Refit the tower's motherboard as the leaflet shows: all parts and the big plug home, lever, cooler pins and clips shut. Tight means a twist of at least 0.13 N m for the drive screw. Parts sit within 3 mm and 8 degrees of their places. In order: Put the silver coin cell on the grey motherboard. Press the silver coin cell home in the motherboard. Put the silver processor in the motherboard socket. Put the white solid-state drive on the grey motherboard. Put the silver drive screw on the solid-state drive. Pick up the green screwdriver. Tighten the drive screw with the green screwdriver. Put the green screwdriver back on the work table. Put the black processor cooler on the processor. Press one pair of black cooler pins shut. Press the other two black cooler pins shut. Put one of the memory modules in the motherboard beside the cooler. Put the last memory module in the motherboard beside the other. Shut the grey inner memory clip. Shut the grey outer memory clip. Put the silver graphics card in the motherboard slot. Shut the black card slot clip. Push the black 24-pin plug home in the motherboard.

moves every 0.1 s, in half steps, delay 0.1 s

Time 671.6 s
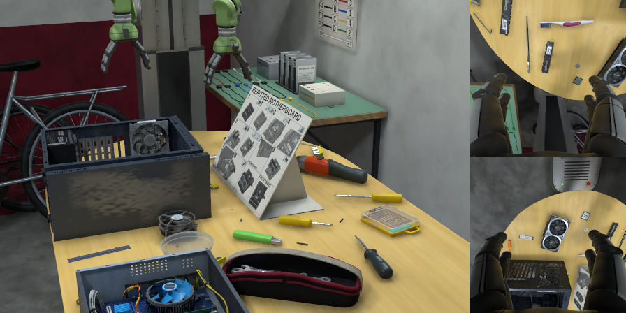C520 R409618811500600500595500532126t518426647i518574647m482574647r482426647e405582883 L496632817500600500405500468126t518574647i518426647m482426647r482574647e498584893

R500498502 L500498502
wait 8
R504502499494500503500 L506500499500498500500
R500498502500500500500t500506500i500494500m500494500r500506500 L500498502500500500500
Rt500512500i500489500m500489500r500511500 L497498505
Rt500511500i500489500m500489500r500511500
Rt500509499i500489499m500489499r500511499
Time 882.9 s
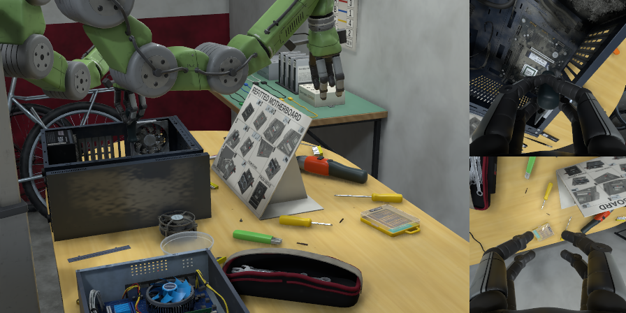C520 R554595632514598516489486598044t519470647i518530646m482530647r482470647e490572584 L423640728500600500437500577000t520502644i518490646m482498644r482510646e394593658

L498498498500618500500t499495498i500515494m500509496r500484493
L498500498502616500500t499496498i500514494m500508496r500485493
L500500498502616498500
L499500496500618500500t499495497i500515493m500509495r500484493
L498500498500618500500t499493497i500517492m500511494r500482492
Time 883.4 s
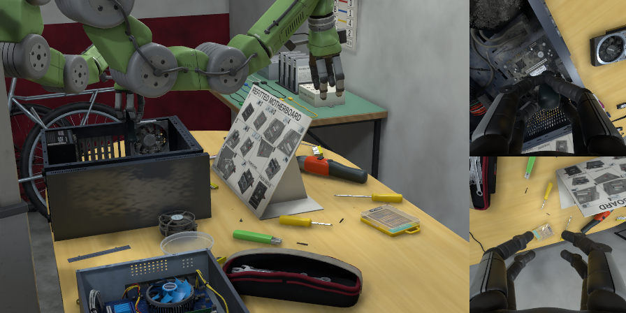C520 R554595632514598516489486598044t519470647i518530646m482530647r482470647e490572584 L423640728500600500541500591000t520501644i518490646m482498644r482509646e393589657

L498500498500618500500t499495498i500515494m500508496r500485494
L500500498500618500500
L500500498500618500500m500509496r500484493
L500500498500618500500t499493496i500518492m500511494r500482491
L498500498500618500500t499495497i500516493m500510495r500484493
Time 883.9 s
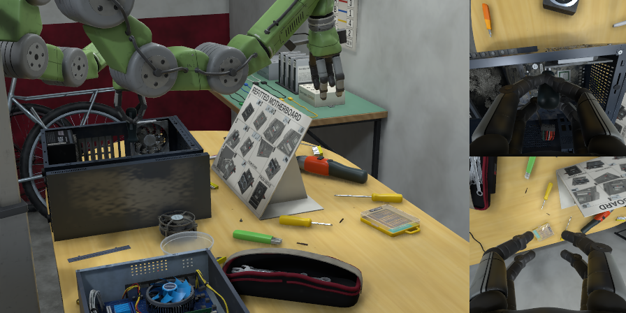C520 R554595632514598516489486598044t519470647i518530646m482530647r482470647e490572584 L423640728500600500599500515000t520501644i518490646m482498644r482509647e393585657

L498500498500602498500t499493497i500518492m500511494r500482492
L498498498500578498500t499492496i500520491m500513493r500480490
L498500498500548500500t499493497i500518492m500511494r500482492
L500500498500520500500t498492496i500520491m500513493r500480490
L500500498500506500500i500521490m500514492r500479490
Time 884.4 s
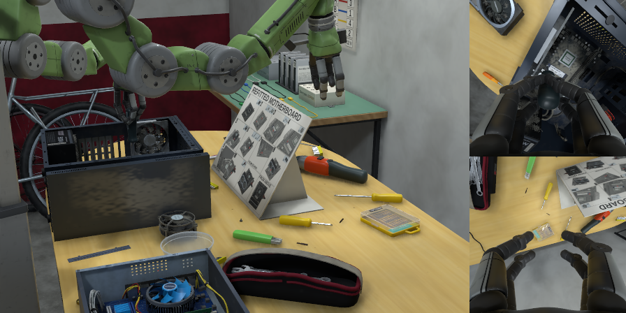C520 R554595632514598516489486598044t519470647i518530646m482530647r482470647e490572584 L423640728500600500573500432000t520501644i518490646m482498644r482509646e393581657

Re502502502 Le500492500
Lt499491495
hold
hold
L500498498t499494496i500518491m500511494r500482491
L500498498500492500500t499503500i500508496m500501499r500492496
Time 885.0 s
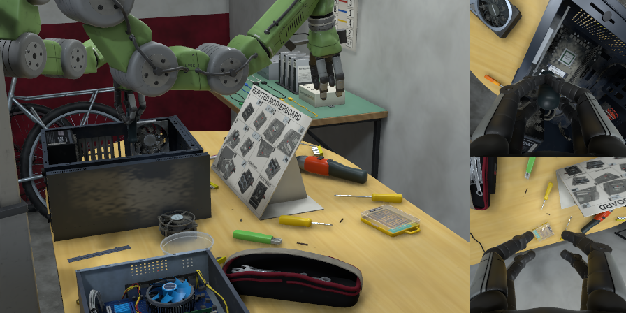C520 R554595632514598516489486598044t519470647i518530646m482530647r482470647e490573584 L423640728500600500569500428000t520501644i518490646m482498644r482509646e393580657

L500496498502452500500t499513502i500496499m500488502r500504499
L498496498502410500500t499516502i500491500m500484502r500509500
L498496498500392500500t499516503i500490501m500482503r500510501
L498496498500388500500t499510501i500491501m500484502r500510501
L500496498500386500500t499502500m500491501r500503500
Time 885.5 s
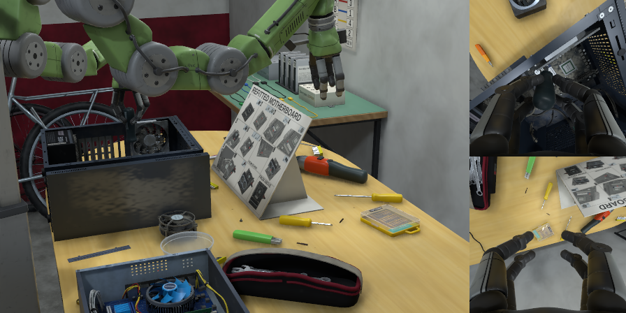C520 R554595632514598515489486598044t519470647i518530646m482530647r482470647e490573584 L423640728500600500594500466012t519514646i518486646m482488645r482514646e393583657

L500498498500386500500t500499500
L500498498500388500500t500498500i500501500m500503500r500498500
L499498496500388500500m500505500
L500498498500386500500i500503500
L500498498500386500500
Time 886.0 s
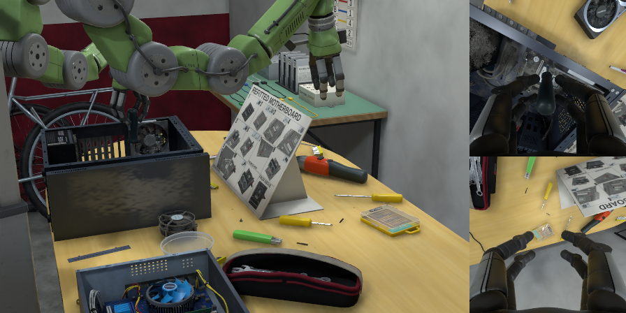C520 R554595632514598516489486598044t519470647i518530646m482530647r482470647e490573584 L423639728500600500567500574022t518518647i518480647m482479647r482519647e393587657

L498498498500386502500
L498498498500388500500m500501500
L500498498500388500500
L500498498500388500500
L499498496500386500500
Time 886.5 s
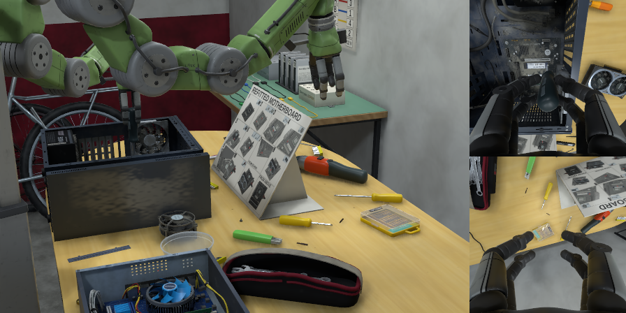C520 R554595632514598516489486598044t519470647i518530646m482530647r482470647e490573584 L423639728500600500467500594020t518518647i518482647m482482647r482518647e393592658

L498498498500386500500
L500500498500388500500
L500498498500388500500
L498498498500388500500
L498498498500386500500
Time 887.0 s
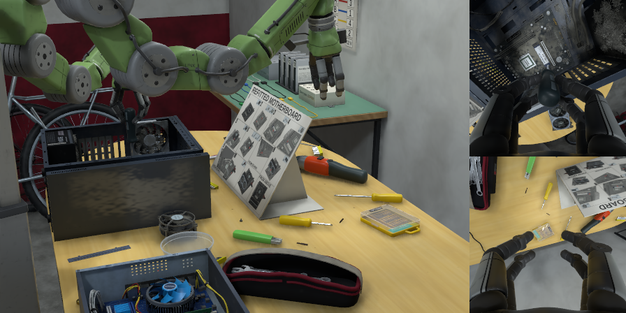C520 R554595632514598516489486598044t519470647i518530646m482530647r482470647e490573584 L423639728500600500401500516020t518518647i518482647m482482647r482518647e394597659

L500498498500386500500
L500498498500388500500
L500498498500388500500
L497498496500388500500
L497498496500388500500
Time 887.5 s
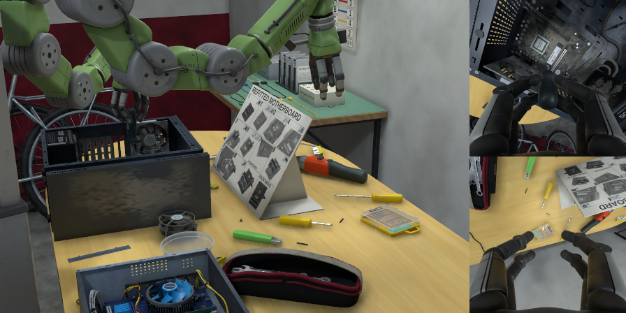C520 R554595632514598516489486598044t519470647i518530646m482530647r482470647e490573584 L423639728499600500439499421020t518518647i518482647m482482647r482518647e395600660

L500498498502386500500
L500498498502386500500
L500498498500396500500
L498498498500436500500
L498498498500478500500
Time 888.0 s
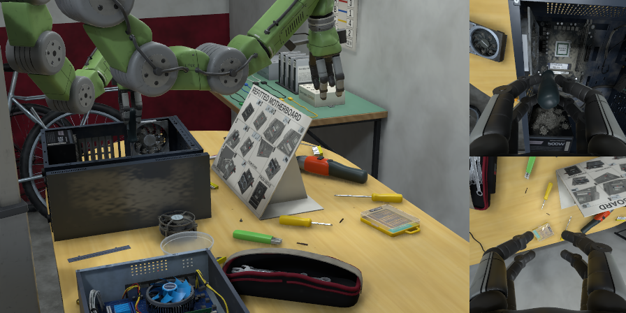C520 R554595632514598516489486598044t519470647i518530646m482530647r482470647e490573584 L423639728500600500538500408020t518518647i518482647m482482647r482518647e395604661

hold
L499498496
Lt500497500i500503500m500503500r500497500
Lt500495500i500505500m500505500r500495500
Lt500495500i500505500m500505500r500495500
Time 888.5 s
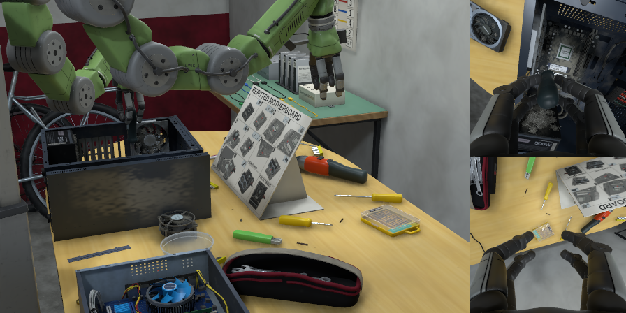C520 R554595632514598516489486598044t519470647i518530646m482530647r482470647e490573584 L423639728500600500547500412017t518517647i518483647m482483647r482517647e395604661

Lt500495500i500505500m500506500r500495500
Lt500495500i500505500m500506500r500495500
Lt500500499i500505500m500501500r500495500
Lt500501499i500506500m500500499r500495500
Li500506500r500495500
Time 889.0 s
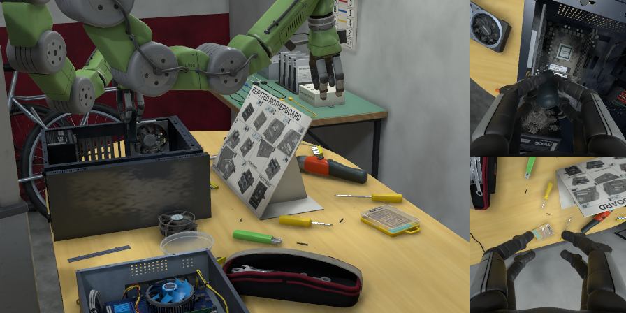C520 R554595632514598516489486598044t519470647i518530646m482530647r482470647e490573584 L423639728500600500547500412007t519513647i518490647m482487648r482510647e395604661

Lt500497499i500503498m500506498r500497498
Lt500491497i500509495m500514495r500490495
Lt500486494i500515491m500520491r500484491
Lt500486494i500518491m500520491r500482491
L500496498500508500500
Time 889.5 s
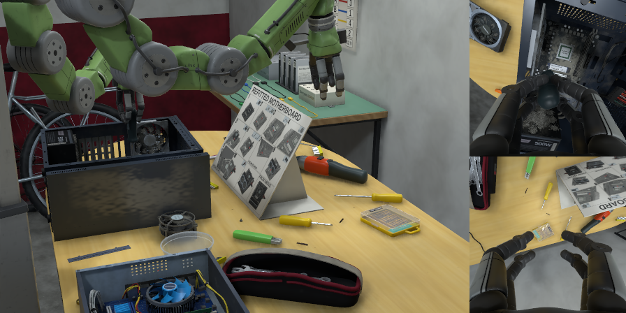C520 R554596632514598515489486598044t519470647i518530646m482530647r482470647e490573584 L423640728500600500547500412001t519511646i518494645m482490646r482506645e395604661

L500498498500548500500i500516492
L497500496500592498500
L497500496500614498500
L500502498502618500500
L500502498502616500500i500517491m500518491r500483491
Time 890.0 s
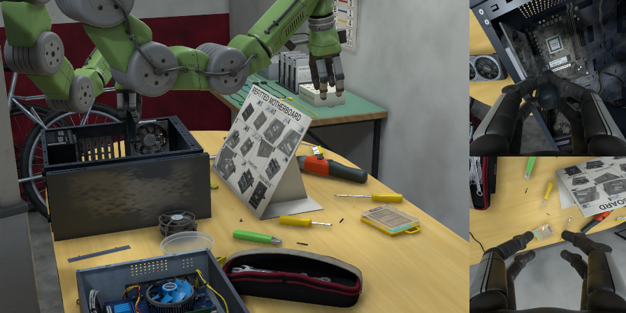C520 R554595632514598516489486598044t519470647i518530646m482530647r482470647e490573584 L423640728500600500480500402000t520510645i518494645m482492646r482506645e395603661

L500502498500612500500
L500502498498592500500
L500502498500568500500
L498500498500558500500
L497502496500556500500
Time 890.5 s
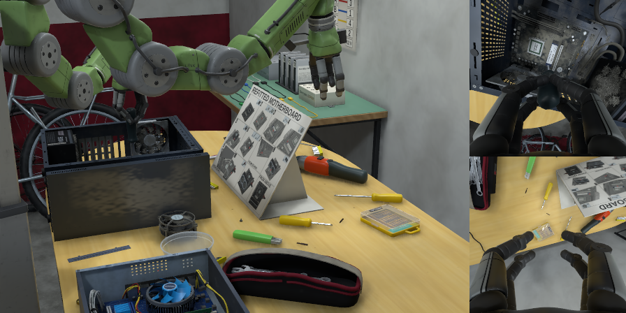C520 R554596632514598516489486598044t519470647i518530646m482530647r482470647e490573584 L423640728500600500413500451000t520510645i518494645m482492646r482506645e394600660

L497502496500554500500
L497500496500554500500
L500500498500556500500
L500502498500556500500
L500502498500556500500
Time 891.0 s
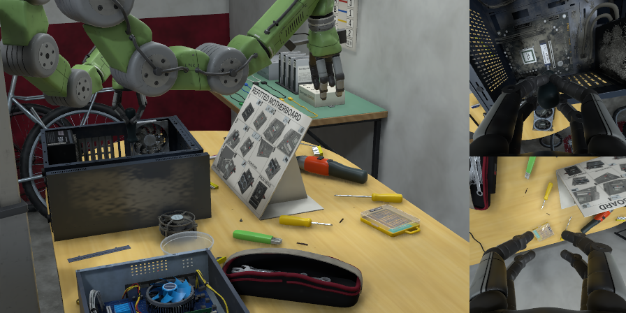C520 R554595632514598516489486598044t519470647i518530646m482530647r482470647e490573584 L423640728500600500400500502000t520510645i518494645m482492646r482506645e394599659

L498500498500554500500
L498500498500554500500
L498502498500556500500
L500502498500556500500
L499500496500554500500
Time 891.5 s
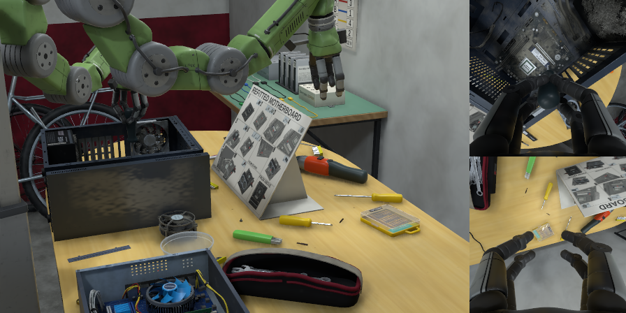C520 R554595632514598516489486598044t519470647i518530646m482530647r482470647e490573584 L423640728500600500414500552000t520510645i518494645m482492646r482506645e394597659

L499502496500554500500
L498502498500556500500
L498500498500556500500
L500500498500554500500
L500502498500554500500
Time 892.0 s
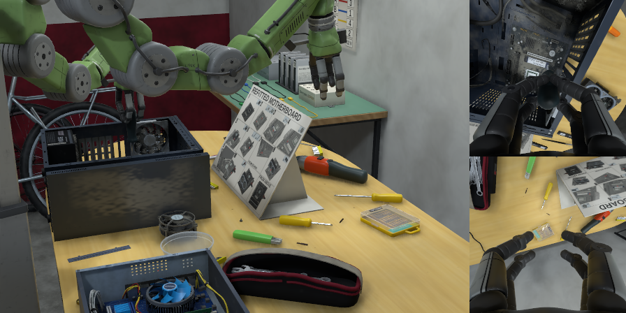C520 R554595632514598516489486598044t519470647i518530646m482530647r482470647e490573584 L423640728500600500451500587000t520510645i518494645m482492646r482506645e394595659

L498502498500556500500
L498500498500556500500
L500500498500556500500
L500502498500554500500
L497502496500554498500
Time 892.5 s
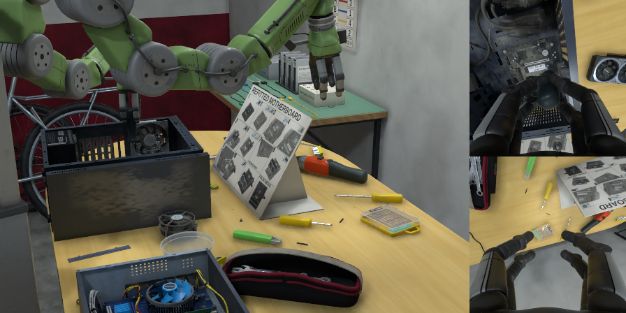C520 R554595632514598516489486598044t519470647i518530646m482530647r482470647e490573584 L423640728499600500502500600000t520510645i518494645m482492646r482506645e394593658

L497500496500556498500
L498500498500556500500
L500502498500554500500
L500500498500554500500
L500500498500556500500
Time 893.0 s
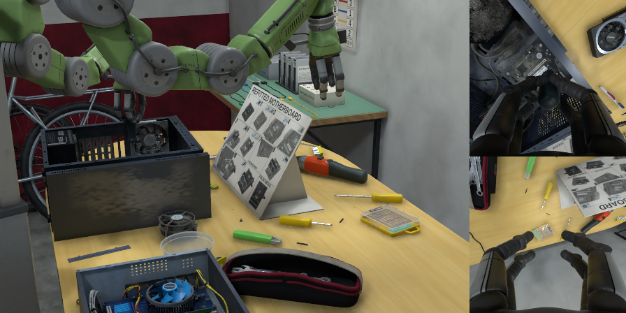C520 R554595632514598516489486598044t519470647i518530646m482530647r482470647e490573584 L423640728500600500547500588000t520509645i518494645m482493645r482506645e393591658

L500500498500556498500
L498500498500556498500
L500498498500494500500
hold
hold
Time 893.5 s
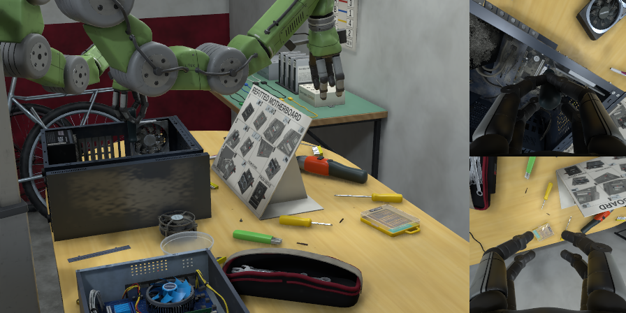C520 R554595632514598516489486598044t519470647i518530646m482530647r482470647e490573584 L423640728500600499570500572000t522506644i518493646m482497644r482508646e393590658

L498498498
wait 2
L500498498500510500500
L500500498500520500500
L500500498502518500500
hold
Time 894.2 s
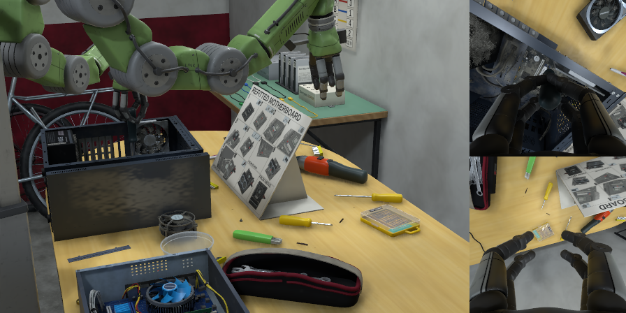C520 R554595632514598516489486598044t519470647i518530646m482530647r482470647e490573584 L423640728500600499574501567000t522505644i518493646m482498644r482508646e393590658

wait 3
L498500498
hold
hold
L498500500500488500500
L498500500500474500500t496486492i500529483m500521486r500470483
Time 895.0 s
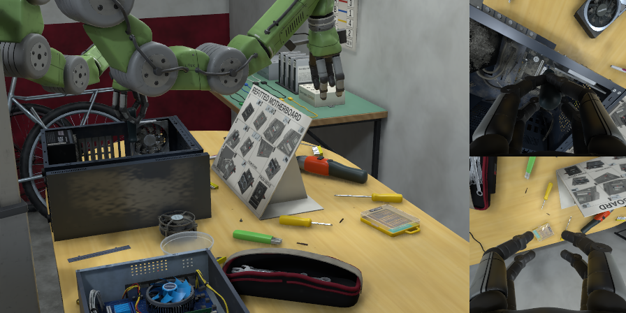C520 R554595632514598516489486598044t519470647i518530646m482530647r482470647e490573584 L423640728500600500575500566000t522505644i518492646m482498644r482508646e393590657

L498494498500474500500t496481489i500535477m500528481r500464477
L500484498500480500500t496480488i500535476m500529479r500464476
L500468500502490500500
L500458498t497480488m500530479
L499452496
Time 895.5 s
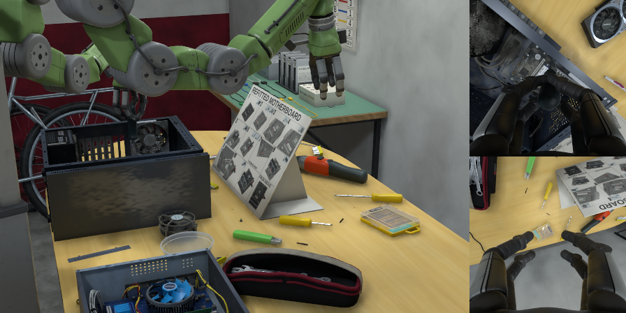C520 R554595632514598515489486598044t519470647i518530646m482530647r482470647e490573584 L423637728500600499561500579000t521506644i518494645m482496644r482506646e393589658

L499452496
L500470498
L500488498
hold
hold
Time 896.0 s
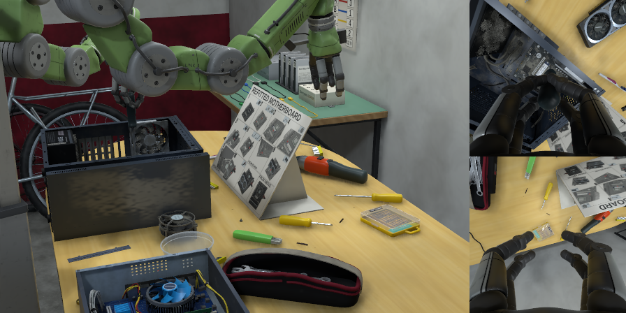C520 R554595632514598516489486598044t519470647i518530646m482530647r482470647e490573584 L423628728500600500562500579000t521505644i518494645m482497644r482506646e394585659

hold
hold
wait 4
R463496533499490506500t500497500i500503500m500503500r500497500 L509454494503510495500
R429492569498480514500 L523410490508522488500
R415490582499476516500 L540394483515534479500
